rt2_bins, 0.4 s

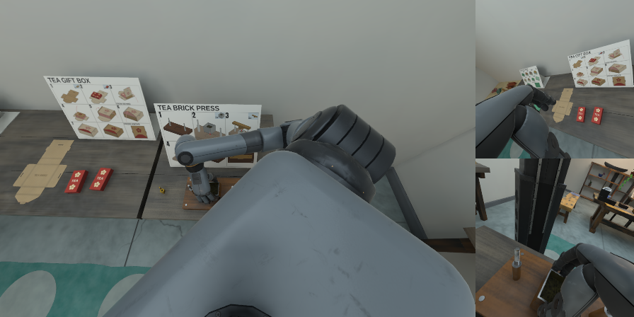R 298 -120 72, -16 -26 -95, -68 73 -8, 51, tips 18 10 124, 26 77 125, 6 77 125, -15 77 121. L 527 285 510, 0 0 -100, -100 0 0, 96, tips 17 13 122, 29 -106 123, 6 -107 125, -18 -107 121. Base. Head -46 62. Camera 95 -47 709, 32 -34 -88, -72 -69 0

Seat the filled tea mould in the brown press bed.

0 128 129 126 128 128 128 161 127 128 128 128 128 128 128 128 128 128 128 128 128 128 128 128 128 128 0 128 128 128 128 128 128 128 128 128 128 128 128 128 128 128 128 128
